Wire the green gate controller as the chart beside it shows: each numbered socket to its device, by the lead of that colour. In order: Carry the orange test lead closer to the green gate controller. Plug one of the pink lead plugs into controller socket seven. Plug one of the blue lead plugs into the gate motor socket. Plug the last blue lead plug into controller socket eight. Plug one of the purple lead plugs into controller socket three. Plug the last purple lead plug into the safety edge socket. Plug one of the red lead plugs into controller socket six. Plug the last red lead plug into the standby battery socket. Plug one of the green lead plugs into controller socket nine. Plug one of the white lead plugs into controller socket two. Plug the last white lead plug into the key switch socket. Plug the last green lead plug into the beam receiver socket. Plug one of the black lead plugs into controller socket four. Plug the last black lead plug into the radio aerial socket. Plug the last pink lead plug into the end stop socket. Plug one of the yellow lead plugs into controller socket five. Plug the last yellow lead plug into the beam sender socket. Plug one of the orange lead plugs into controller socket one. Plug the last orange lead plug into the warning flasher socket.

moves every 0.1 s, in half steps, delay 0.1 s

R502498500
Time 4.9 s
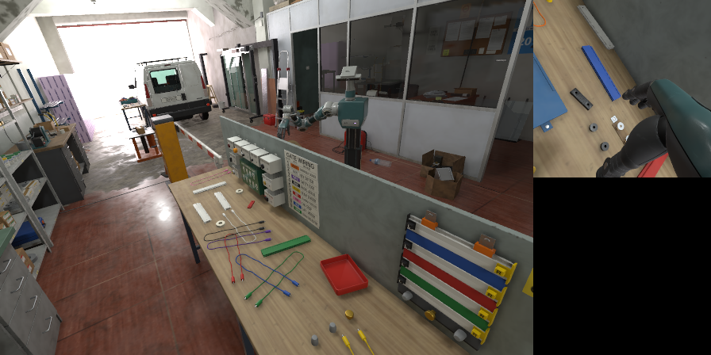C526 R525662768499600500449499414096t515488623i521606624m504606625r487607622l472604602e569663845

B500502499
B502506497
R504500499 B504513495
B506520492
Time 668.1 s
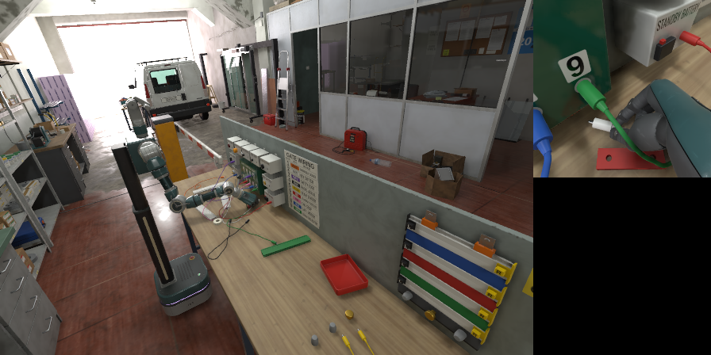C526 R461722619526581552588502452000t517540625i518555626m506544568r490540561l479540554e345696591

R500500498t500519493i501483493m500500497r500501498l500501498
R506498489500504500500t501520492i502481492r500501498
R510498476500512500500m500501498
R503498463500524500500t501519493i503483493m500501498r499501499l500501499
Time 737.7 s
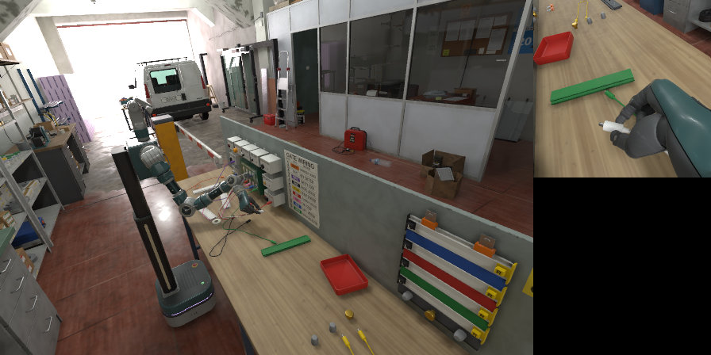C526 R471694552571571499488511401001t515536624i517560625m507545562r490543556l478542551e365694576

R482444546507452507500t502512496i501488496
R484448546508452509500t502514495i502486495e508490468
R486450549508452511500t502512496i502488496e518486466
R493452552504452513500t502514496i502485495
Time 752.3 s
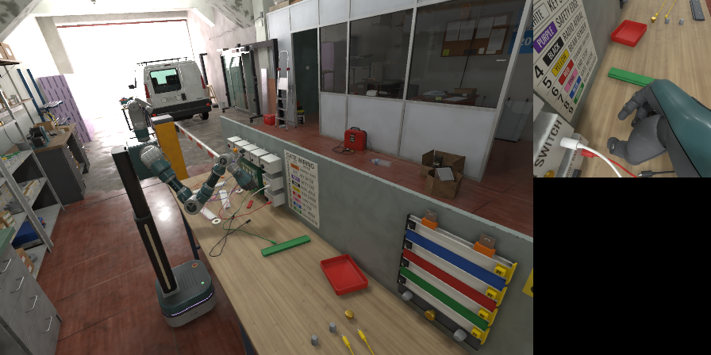C526 R471667566553579532538512408016t515525624i515569625m507544574r490540566l479539559e377686565

R504544430493548495500e486508500
R506548432493550497500e497504507
R507552436494552499500e506500511
R507554436494552501500
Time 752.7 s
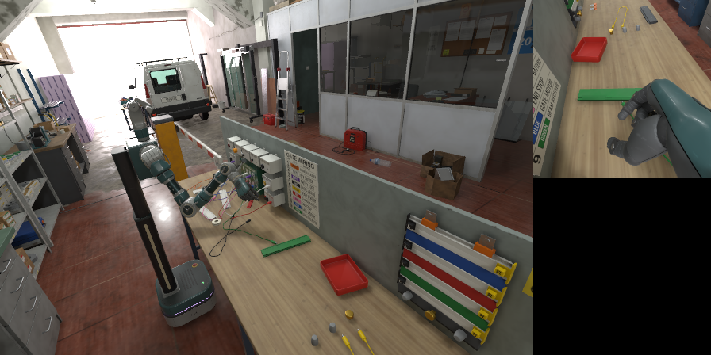C526 R472676550565576509506507400016t515525624i515569625m507544574r490540566l479539559e373689565

R509560439496550503500
R510568441499548504500
R513580447499548506500
R512586453501546508500
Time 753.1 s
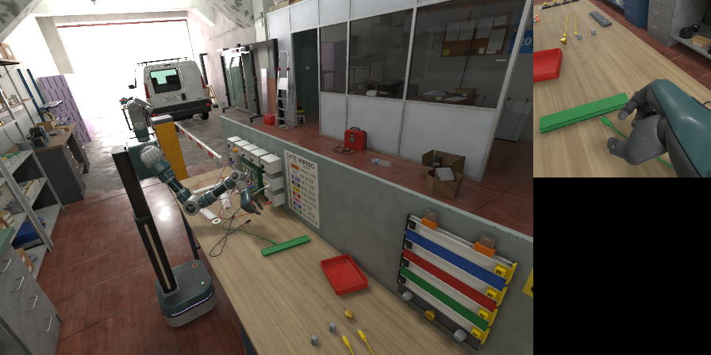C526 R475689536562577484470504405016t515525624i515569625m507544574r490540566l479539559e376688569

R512580463503540508500
R509566472503532506500
R505546481501522504500
R502528487500514502500
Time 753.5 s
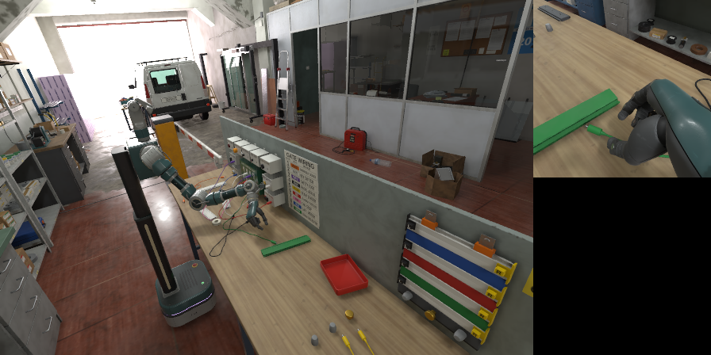C526 R478706527551580469444503418016t515525624i515569625m507544574r490540566l479539559e385682573

R499512494
hold
R496498501500502500500
hold
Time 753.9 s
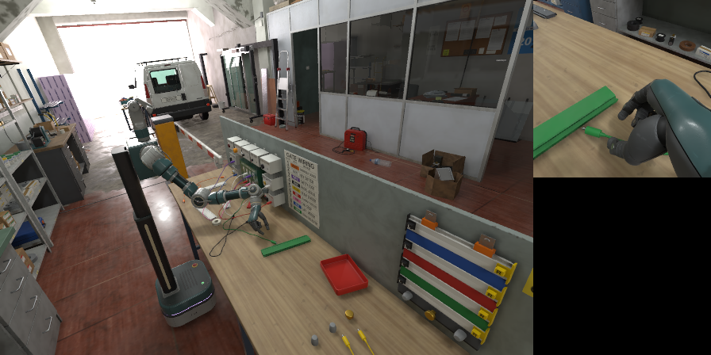C526 R478710525548581466438503421016t515525624i515569625m507544574r490540566l479539559e388680573

hold
R505506495t500503500i500499500
R512514488500498500500
R521522482t501509498i501492498m500500498r500501498l500500499
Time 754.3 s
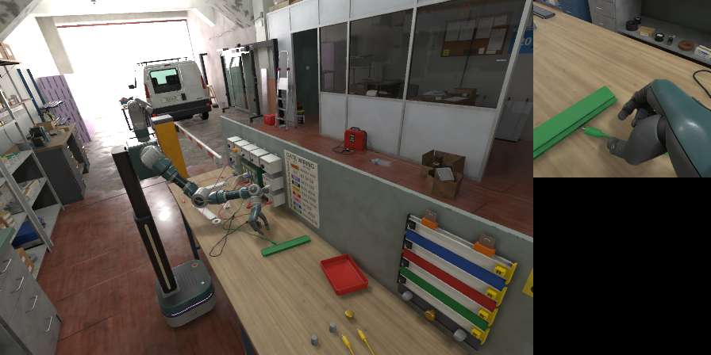C526 R479711525548581465438503422015t515526624i515569625m507544574r490540566l479539559e389679574

R527526479t500501500i500498500m499500500r500501500l501500500
R527530481500498498500t500506499i500495499m500500499r500500499
R520534484t499497501i499503501m500500501r500500501l500500501
R510530490t500502500i500498500
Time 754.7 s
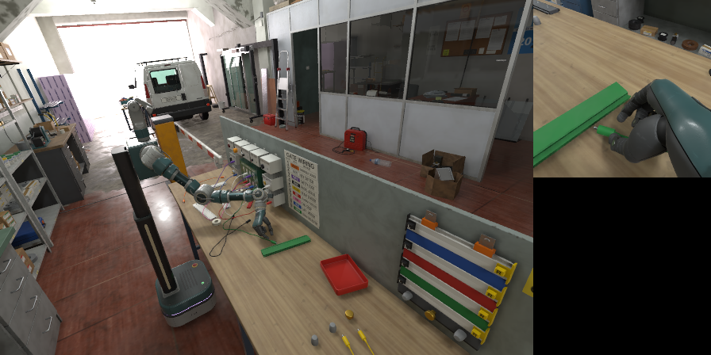C526 R485716520548581466439503421008t516531624i516565625m506544573r490541565l479539559e394673572

R503522495t500496501i500502501r500500501
R498514500i500501501
R496508501
R496502501
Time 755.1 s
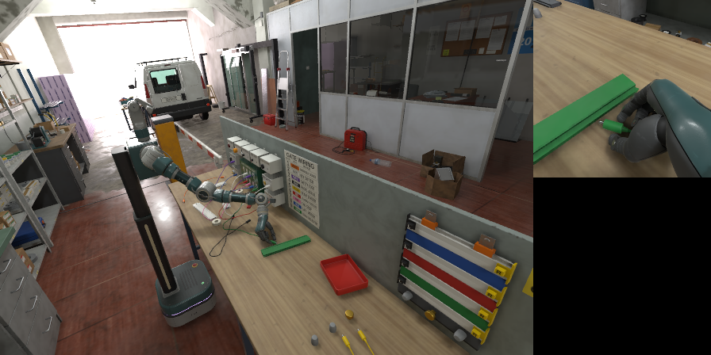C526 R487722519548581466439503421010t515529624i516566625m506544574r490540566l478539560e398669571

Ri499500500
R496502501502500500500
Ri499501500
hold
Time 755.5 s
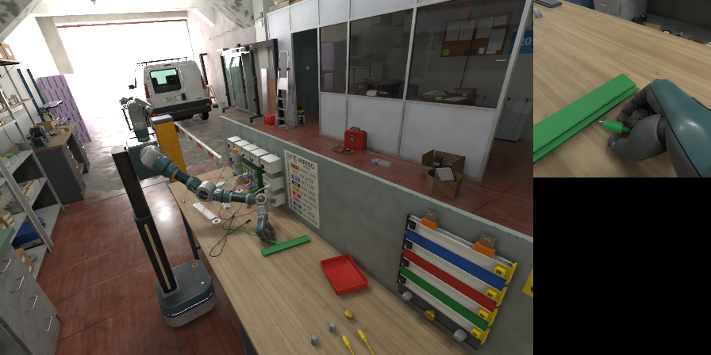C526 R487722519549580466439503421011t515528625i515565625m506544574r490540566l478539560e398668571

hold
Rt500504500i500498500
R496500501t500506500i500496500
hold
Rt499505500i500495500
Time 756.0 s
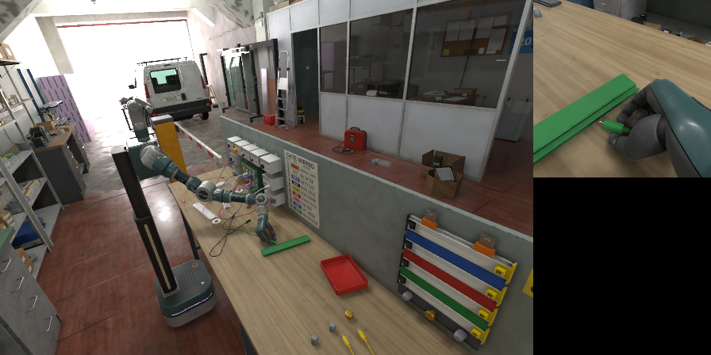C526 R487722518549580466439503421006t515532625i515563625m506544574r490540566l478539560e398668571

Rt499505500i500495500
Rt500505500i500497500
Rt501504498i501496498
R494502503t501508497i501491497m500500498r500500498l501501498
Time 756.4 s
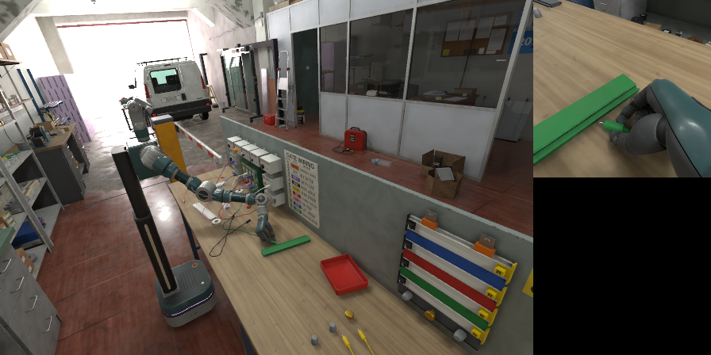C526 R487722518549580466439504421002t515535625i515562626m506544574r490540566l478539560e398668571

Rt501511496i502488496m500500497r500500497
Rm500500497l501500497
Rm500500497r500500497l501500497
Rm500500497r500500497
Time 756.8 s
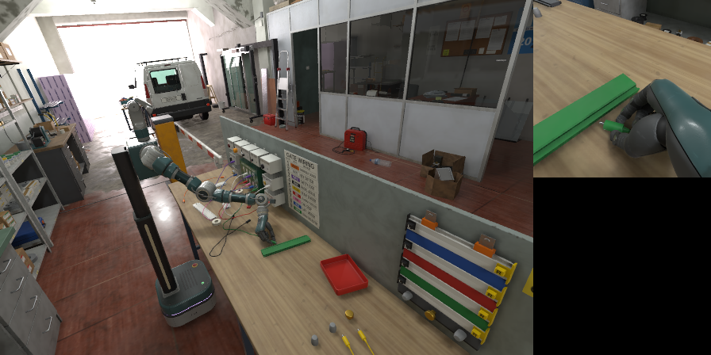C526 R487722518549580466439504421001t515536624i516560625m507544571r490540563l479539557e398669571

Rm500500497r500500497l500500498
R494498503t501513495i502486495m500500497r500500497l500500498
R491492508t502520492i503480492m500500497l500500498
R486480513500498498500t502517494i503482494m500500497r500501497l500501498
